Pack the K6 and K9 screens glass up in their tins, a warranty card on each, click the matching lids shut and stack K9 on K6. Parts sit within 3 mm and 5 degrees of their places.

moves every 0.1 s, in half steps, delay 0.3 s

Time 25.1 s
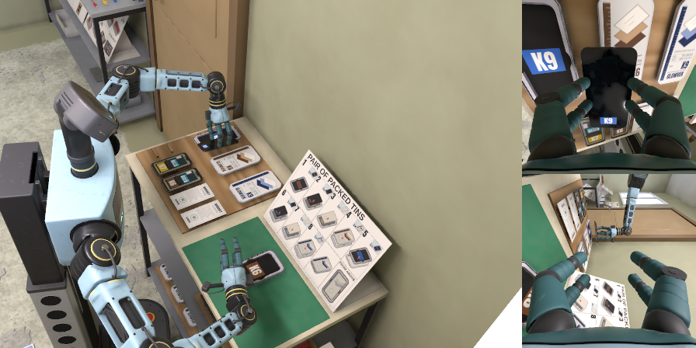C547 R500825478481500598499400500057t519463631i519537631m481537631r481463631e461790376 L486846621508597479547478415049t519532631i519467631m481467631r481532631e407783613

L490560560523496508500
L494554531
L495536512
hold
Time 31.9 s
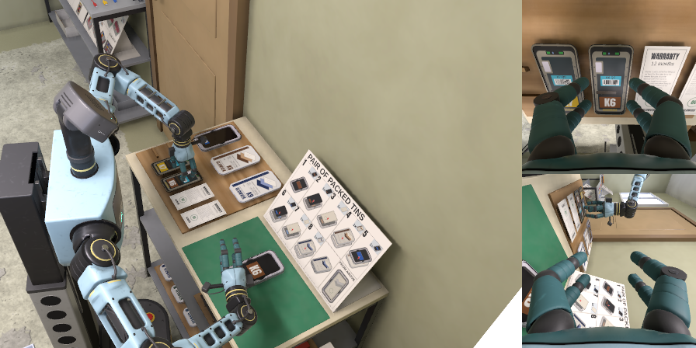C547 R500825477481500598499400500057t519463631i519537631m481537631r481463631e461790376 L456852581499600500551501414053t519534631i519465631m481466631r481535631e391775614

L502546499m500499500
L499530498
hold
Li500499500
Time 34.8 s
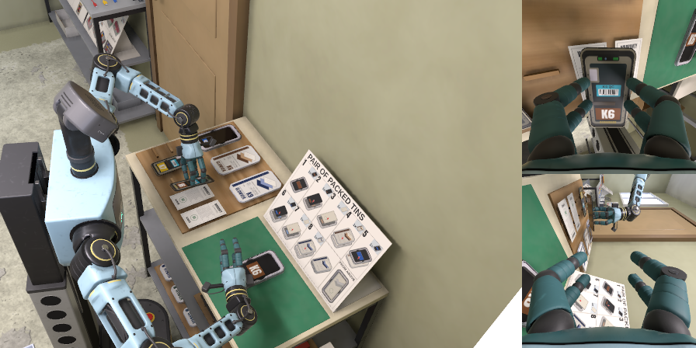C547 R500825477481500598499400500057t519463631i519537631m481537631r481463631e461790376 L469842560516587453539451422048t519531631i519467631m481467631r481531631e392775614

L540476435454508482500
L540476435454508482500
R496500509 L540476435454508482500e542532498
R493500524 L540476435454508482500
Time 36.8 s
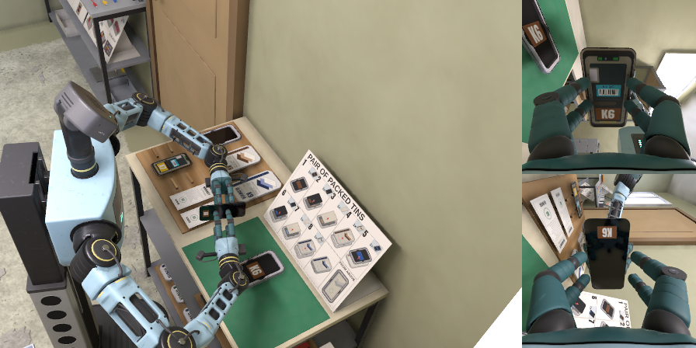C547 R494825503481500598499400500057t519463631i519537631m481537631r481463631e469797386 L495825519519500402500400500048t519531631i519467631m481467631r481531631e418805604

hold
R493502515501498502500
R489504534
R487504543
R488502541
R492500527
hold
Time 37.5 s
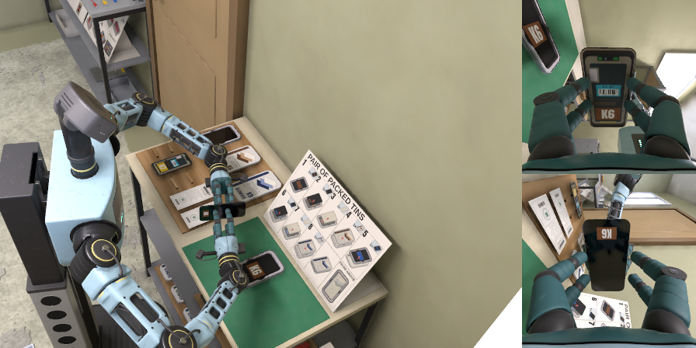C547 R493825506480500598500400500057t519463631i519537631m481537631r481463631e471799389 L495826519519500402500400500048t519531631i519467631m481467631r481531631e418805604

hold
hold
Rt500505500i500495500m500495500r500505500
hold
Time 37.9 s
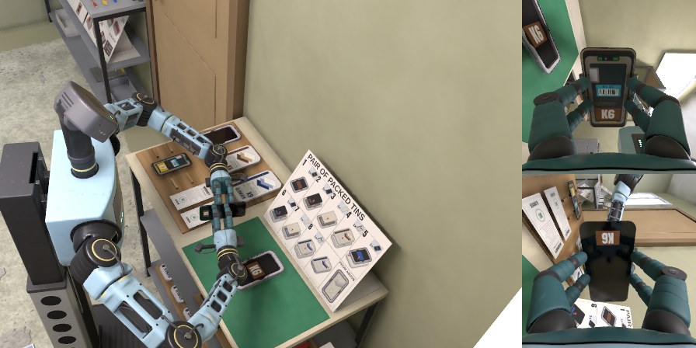C547 R492826511480500598500400500057t519463631i519537631m481537631r481463631e472800391 L495826519519500402500400500048t519531631i519467631m481467631r481531631e418805604

Rt500505500
Rt500505500i500495500m500495500r500505500
Rt500501500i500499500m500499500r500501500
Rt500506499i500491499m500491499r500509499
Rt500511498i500483497m500483497r500517497
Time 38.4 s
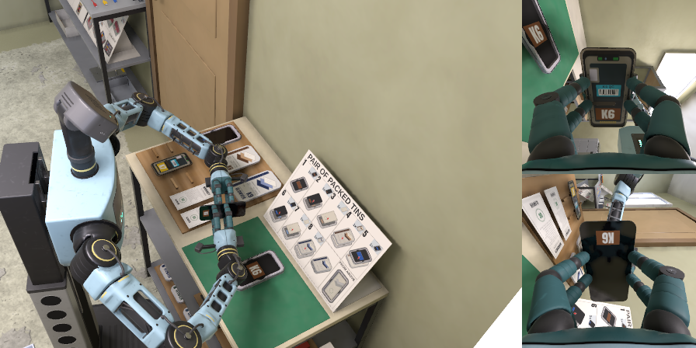C547 R492826510480500598500400500050t519467631i519533631m481533631r481467631e472800391 L495825519519500402500400500048t519531631i519467631m481467631r481531631e418805604

Rt500515496i500477494m500477494r500523494
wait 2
Lt500493498i500511498m500511498r500489497
Lt500498499i500505499m500505499r500496499
Lt500504500i500498500m500498500r500504500
Lt500506500i500496500m500496500r500506500
Lt500507500i500495500m500495500r500507500
Lt500506500i500495500r500507500
Lt500502500i500496500m500498500
Lr500501500
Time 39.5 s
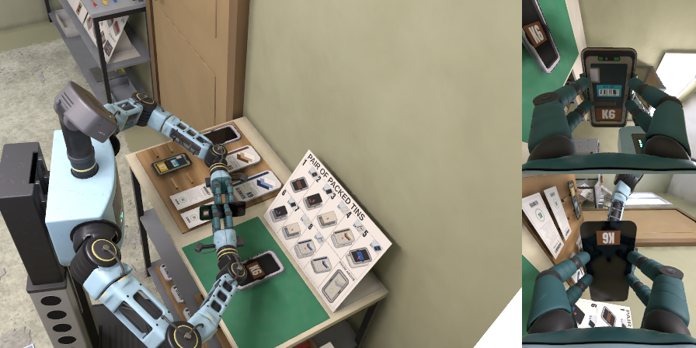C547 R492826511480500598500400500049t519467631i519532631m481533631r481467631e472800391 L495826519519500402500400500055t519536631i519465631m481465631r481535631e418805604

Li500497501
L498498501i500499501
L496498502i500501500r500499500
L497498504t500499501i500502500m500499501
R501502497495498498500 L493500520503500501500
R507506492485496494500 L485502547506500503500
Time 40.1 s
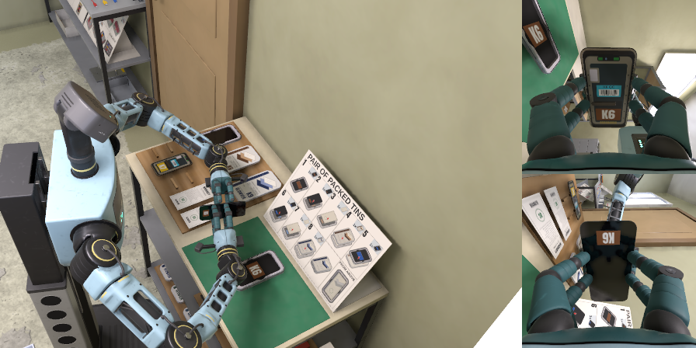C547 R492826511480500598500400500049t519467631i519532631m481533631r481467631e472800391 L495825519519500402500400500061t519538631i519461631m481463631r481538631e418805604

R515512485474494489500 L477504567515498506500
R520516482465494485500 L471510573526494511500m500501500
R525518479457494485500 L468512563537494514500
R526520477455492484500 L466516551544492517500
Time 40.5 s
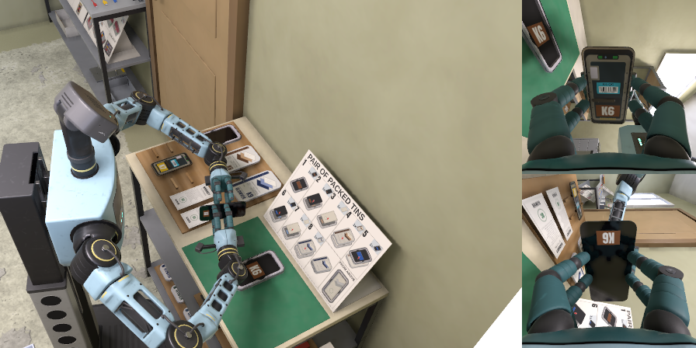C547 R492826510479504598499400504049t519467631i519532631m481533631r481467631e474797391 L494826523519502402501400498059t519537631i519462631m481462632r481538631e415802607

R528520476455492484500e531414519 L468516541546492518500
R528520476455492484500 L469516535546492518500
R529520477454492482500 L471516534546492518500
R529520477454492482500 L471516534545492516500
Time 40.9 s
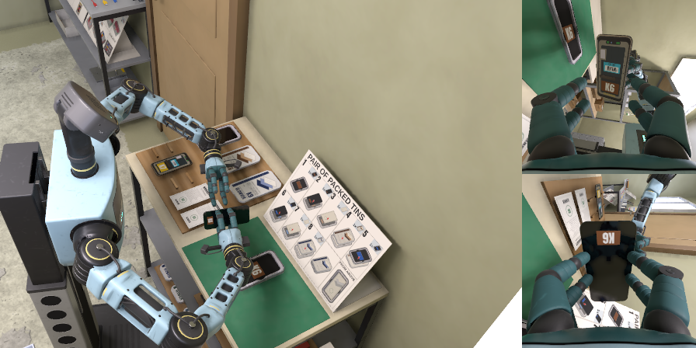C547 R496830507477528593490404526049t519467630i519532631m481532631r481467631e478785392 L489829534522523405509403479059t519537632i519463631m481463632r481538631e408792612

R527520478454492482500 L468518533548492517500
R527520478454494482500 L468516533548492517500
R527520478454494482500 L470516532548492517500
R527520478454492482500 L470516532546492518500
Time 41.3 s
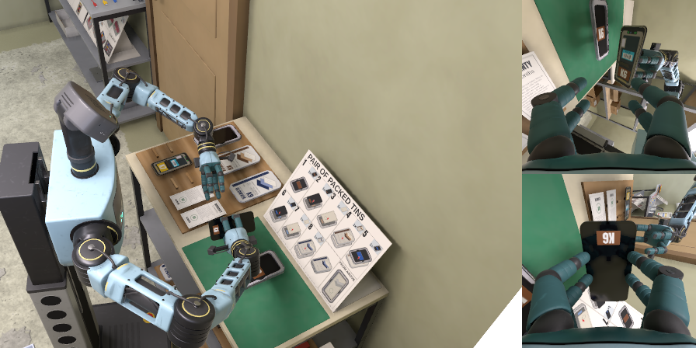C547 R501835503476552582480415548049t519467630i519532631m481532631r481467631e482772397 L485832540523549416520413455058t519537632i519463631m481463632r481538631e403784614

R527522478454492482500 L472518532546492518500
R527522478454492482500e511450562 L472518532546492518500
R527522478454492482500e509458561 L472518532546492518500
R525522479454492482500e509470561 L472518532546492518500
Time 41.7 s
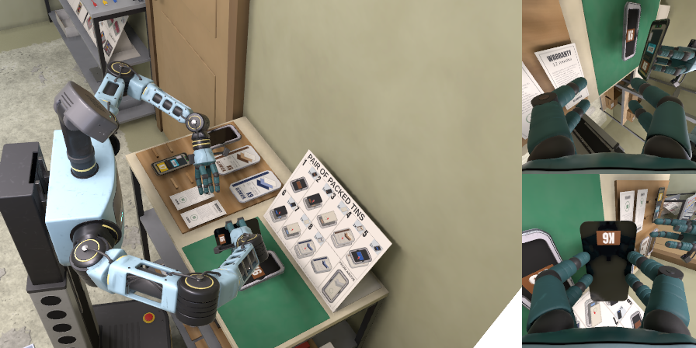C547 R506839499479573565470432567049t519467630i519532631m481532631r481467631e484760406 L480836546521571433530430435058t519537632i519463631m481463632r481538631e400781614

R525522479454492482500e509478561 L472518532546492518500
R525522479454494482500e509486561 L472518532548492517500
R523524480454494482500e509494561 L472518532548492517500
R523526480455492481500e509502561 L469520531548492517500
